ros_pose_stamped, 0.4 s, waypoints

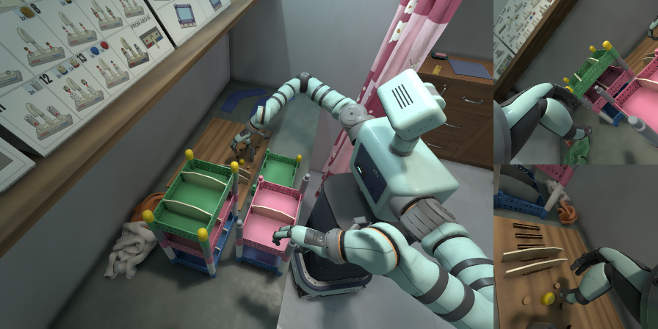R 543 -304 136, -1 -1 -100, 100 9 -1, 37, tips 13 14 104, 20 65 105, 5 64 105. L 493 262 385, 26 -12 -96, -85 45 -28, 38, tips 12 -14 104, 20 -65 105, 6 -65 105. Base. Camera 636 466 935, -10 -64 -76, -99 12 3
right_pose: {position: {x: 0.5429, y: -0.3037, z: 0.1356}, orientation: {x: -0.676, y: -0.737, z: 0.005, w: 0.002}}
right_gripper: {position: 0.0374}
right_thumb: {thumb_x: 0.0129, thumb_y: 0.0145, thumb_z: 0.1042}
right_index: {index_x: 0.0199, index_y: 0.0646, index_z: 0.1052}
right_middle: {middle_x: 0.0050, middle_y: 0.0643, middle_z: 0.1049}
left_pose: {position: {x: 0.4928, y: 0.2623, z: 0.3846}, orientation: {x: -0.512, y: 0.847, z: -0.119, w: 0.082}}
left_gripper: {position: 0.0384}
left_thumb: {thumb_x: 0.0124, thumb_y: -0.0140, thumb_z: 0.1043}
left_index: {index_x: 0.0199, index_y: -0.0650, index_z: 0.1052}
left_middle: {middle_x: 0.0058, middle_y: -0.0650, middle_z: 0.1049}
base: {forward: 0.0000, left: 0.0000, turn_left: 0.000}

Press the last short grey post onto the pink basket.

right_pose: {position: {x: 0.5344, y: -0.3095, z: 0.1384}, orientation: {x: -0.676, y: -0.737, z: 0.000, w: 0.001}}
right_gripper: {position: 0.0380}
right_thumb: {thumb_x: 0.0121, thumb_y: 0.0144, thumb_z: 0.1042}
right_index: {index_x: 0.0199, index_y: 0.0645, index_z: 0.1052}
left_pose: {position: {x: 0.4821, y: 0.2547, z: 0.3910}, orientation: {x: -0.511, y: 0.847, z: -0.118, w: 0.088}}
left_gripper: {position: 0.0386}
left_thumb: {thumb_x: 0.0126, thumb_y: -0.0141, thumb_z: 0.1043}
left_index: {index_x: 0.0196, index_y: -0.0654, index_z: 0.1051}
left_middle: {middle_x: 0.0058, middle_y: -0.0651, middle_z: 0.1048}
base: {forward: -0.0565, left: -0.0315, turn_left: 0.000}
